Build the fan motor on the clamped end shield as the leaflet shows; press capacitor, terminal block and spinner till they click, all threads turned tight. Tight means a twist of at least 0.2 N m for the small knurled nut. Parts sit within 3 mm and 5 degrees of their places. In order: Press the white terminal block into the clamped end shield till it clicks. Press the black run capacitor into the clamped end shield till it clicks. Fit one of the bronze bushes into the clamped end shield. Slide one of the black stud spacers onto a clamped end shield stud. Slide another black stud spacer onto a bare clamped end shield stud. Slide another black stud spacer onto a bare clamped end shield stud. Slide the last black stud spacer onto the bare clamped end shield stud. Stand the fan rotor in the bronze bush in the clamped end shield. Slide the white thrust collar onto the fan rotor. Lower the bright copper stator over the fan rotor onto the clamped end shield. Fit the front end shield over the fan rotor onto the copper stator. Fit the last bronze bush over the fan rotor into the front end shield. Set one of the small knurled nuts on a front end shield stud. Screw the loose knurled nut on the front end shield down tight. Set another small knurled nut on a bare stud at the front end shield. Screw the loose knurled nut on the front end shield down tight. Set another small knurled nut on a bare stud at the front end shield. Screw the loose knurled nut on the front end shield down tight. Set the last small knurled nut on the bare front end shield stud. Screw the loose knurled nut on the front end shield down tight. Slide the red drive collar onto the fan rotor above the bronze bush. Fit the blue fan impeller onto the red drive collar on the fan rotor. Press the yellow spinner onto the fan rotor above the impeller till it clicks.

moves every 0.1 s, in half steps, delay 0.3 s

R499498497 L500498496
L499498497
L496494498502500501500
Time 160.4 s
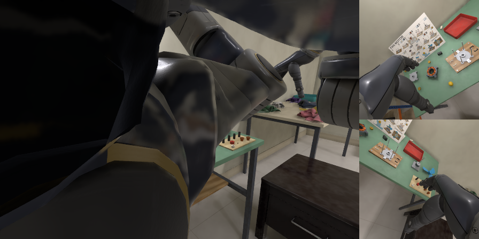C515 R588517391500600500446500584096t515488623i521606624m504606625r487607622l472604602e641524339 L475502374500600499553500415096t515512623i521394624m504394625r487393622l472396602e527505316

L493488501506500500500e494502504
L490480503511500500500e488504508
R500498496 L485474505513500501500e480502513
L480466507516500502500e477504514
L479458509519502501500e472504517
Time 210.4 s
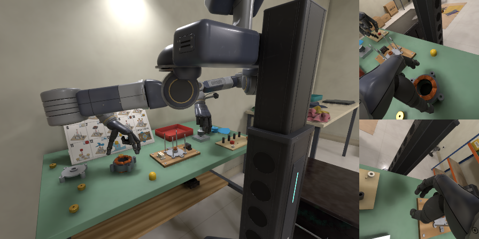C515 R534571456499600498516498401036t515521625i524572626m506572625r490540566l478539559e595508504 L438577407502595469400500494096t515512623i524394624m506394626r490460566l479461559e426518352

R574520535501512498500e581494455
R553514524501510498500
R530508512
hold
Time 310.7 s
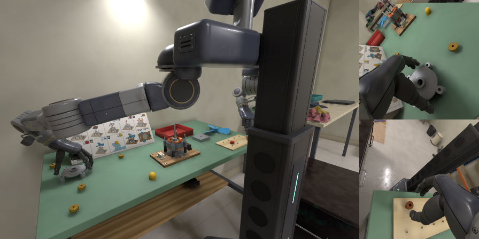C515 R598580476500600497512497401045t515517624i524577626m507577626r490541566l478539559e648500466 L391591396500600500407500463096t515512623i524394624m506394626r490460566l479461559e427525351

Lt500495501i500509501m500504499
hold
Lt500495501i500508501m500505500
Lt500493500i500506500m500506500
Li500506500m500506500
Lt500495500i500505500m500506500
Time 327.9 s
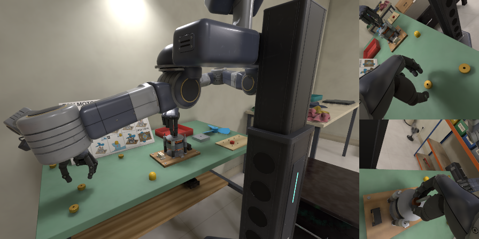C515 R492566436500600498488498401015t515530624i524560626m506560626r489543556l478542551e558503500 L411583373500600500409500458047t515484625i524422626m506422625r490460566l479461559e444524318

hold
Rt501506498i500497499m500498499 L503514499t500495500i500506500m500505500
Rt501500500i500500501m500500501 L504528500
R502500501t500499500i500502500m500502500 L504532500t500495500i500506500m500505500
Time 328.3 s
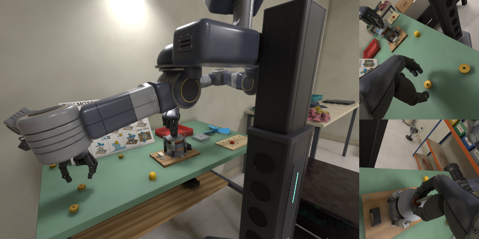C515 R492567436498600497488497401015t514530624i524559625m506560625r489543556l478542551e559504501 L411583373500600500409500458047t515484625i524422626m506422625r490460566l479461559e444524318

R502496501t500498500i500503500m500503500 L503528499t500496500i500506500m500505500
R503480499t500497500i500504499m500504500 L503520499t500496500i500506500m500505500
R504456500t500493500i500509500m500509500r500499502l500499501e508476501 L503516499t500496500i500506500m500505500
R515430506502504501500t500492500i500511500m500511500r500499504l501497503e521458502 L503508499t500495500i500506500m500505500
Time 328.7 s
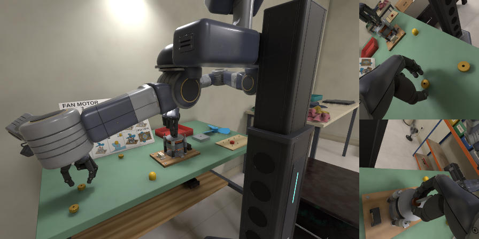C515 R492567436498600497488497401017t515528624i524561626m506561625r489543556l478542551e559504501 L412589373500600500409500458037t515480625i524428626m506427625r490460566l479461559e444527319

R526418517502506501500l501498505e539452505 Lt500495500i500506500m500505500
R550434536500512500500r500499506e570460509 Lt500495500i500506500m500505500
R570462550501518498500l500500502e599474512 Lt500495500i500507500m500505500
R582490559501520498500r500499504l500500502e610496510 Lt500500499i500501499m500505500
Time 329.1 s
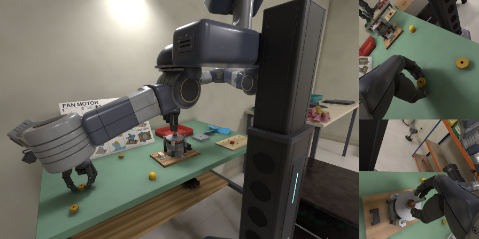C515 R493558437497600498487497401033t515522624i524570625m506570625r490542558l478540552e562499501 L411593373500600500409500458026t515475625i524435626m506433625r490460566l479461559e444529319

R585510562501520498500r500500502e613506503 Lt500500499m500505500
R583520562501520498500r500500502l501500502e619510494 Lt500495499i499505499m500501500
R584522560501520498500e616534486 L503494499t500489498i499508499m500501499r500500499l500499499
R584522560501520498500l501500502 L503474499t501487497m500502498r500500497l501500497
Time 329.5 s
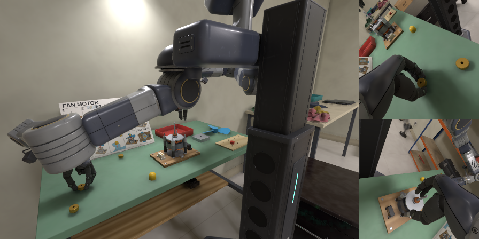C515 R507549447498600499476498403040t515519624i524574625m506574625r490541564l478539556e582493503 L412592373500600500409500458019t515473625i524439627m506439626r490460566l479461559e444529319

R585520562501522498500 L506450502l501499497e499474493
R585520562502522496500l500500501 L521432517500498500500t502489498i498507498m500504498r500500497e500468489
R581520556502520496500 L540424534500496500500i498508497r500500497l501500498e506472485
R566516546501516498500 L561442553500492500500t502489498l500500498e507486488
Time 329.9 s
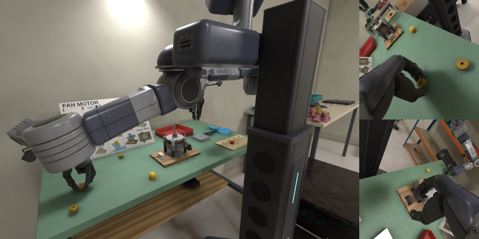C515 R525554460498600499461498408040t515519624i524574625m506574625r490541566l479539559e608499500 L412590373500600500409500458018t514472624i524440627m506439626r490460565l479461558e444528319

R545512533501510498500 L573464564500488500500t502487497i499509497m500505498r500500497l500500498e507500492
R523506518 L577474570500488500500t503486496l500500498e503504497
L579476571503488499500t503485496r500499497l500499498e499504502
L579476571503488499500l500499498e493500508
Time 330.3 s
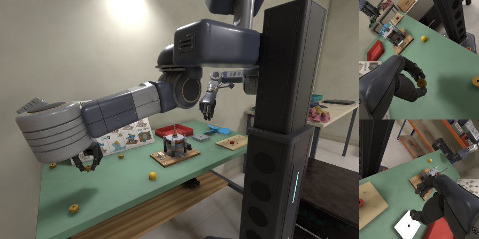C515 R542558473499600500447499415040t515519624i524574625m506574625r490541566l479539559e629502489 L420576380499600500411499455017t514472625i524441626m506439625r490460561l479461555e445523316

L579474571503488499500r500499498e484496517
L580474569503488499500l500499499e480494522
L580476569500488500500r499499499l500499499
L581476572500488500500
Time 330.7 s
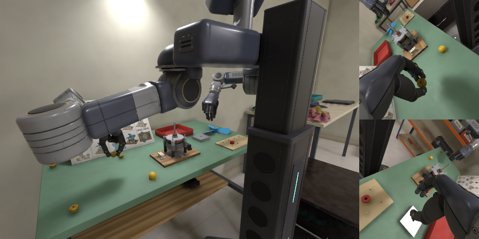C515 R544559475500600500446500416040t515519624i524574625m506574625r490541566l479539559e631502487 L437571396499600500415499447017t514472625i525440626m506439625r490459558l479460553e445523317

R503500499500502500500 L579476571503488499500e464490550
L579476571503488499500i497509497r500499499e460478555
L580474569503488499500
L579474571503488499500
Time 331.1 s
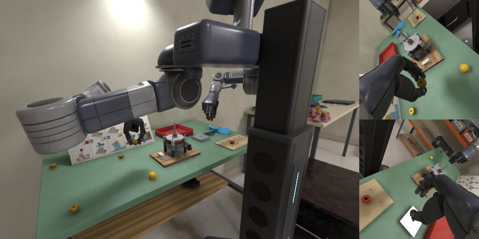C515 R544558475500600500446500416040t515519624i524574625m506574625r490541566l479539559e631502487 L454565412499600499420499440017t514472625i525440626m506439625r490458557l478458551e439521324

L579476571502488501500e461466596
L579476571502488501500e465454602
L577478570503488499500e476456611
L578488568503488499500e485462612
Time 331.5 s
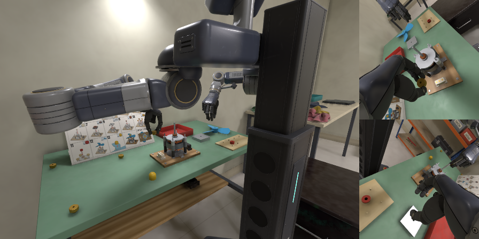C515 R545559475500600500445500416040t515519624i524574625m506574625r490541566l479539559e631502487 L471560427500600500426500433017t514472625i524440626m506439625r490457556l478458551e430516338

L571504564503490499500e496472611
L545526542502494501500e499494573
L517538518502496501500e502512533
L503528503e501510509
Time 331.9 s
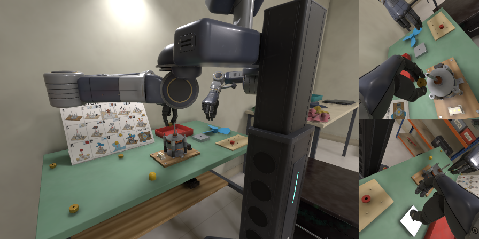C515 R545558475500600500445500416040t515519624i524574625m506574625r490541566l479539559e631502487 L489556443500600500432499426017t514472625i524440626m506439625r490457556l478458551e424506363

L499510497t504486496
hold
hold
hold
